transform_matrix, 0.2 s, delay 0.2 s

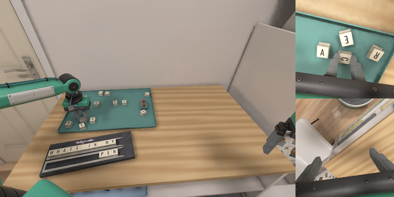R 454 -211 231, 0 0 -100, 0 100 0, 110. L 464 561 25, 0 0 -100, -53 85 0, 25. Base. Head 25 38. Camera 133 38 556, 72 33 -61, 42 -91 0
right matrix: -1.000 0.000 -0.002 0.454 0.000 1.000 -0.001 -0.211 0.002 -0.001 -1.000 0.231; gripper: 0.110
left matrix: -0.848 -0.530 -0.002 0.464 -0.530 0.848 0.005 0.561 -0.001 0.005 -1.000 0.025; gripper: 0.025
base: 0.000 0.000 0.000
head: 0.435 0.655

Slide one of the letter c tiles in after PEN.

right matrix: -1.000 0.000 -0.001 0.454 0.000 1.000 0.000 -0.211 0.001 0.000 -1.000 0.231
left matrix: -0.855 -0.519 -0.003 0.464 -0.519 0.855 0.004 0.559 0.000 0.005 -1.000 0.049; gripper: 0.000
head: 0.433 0.655
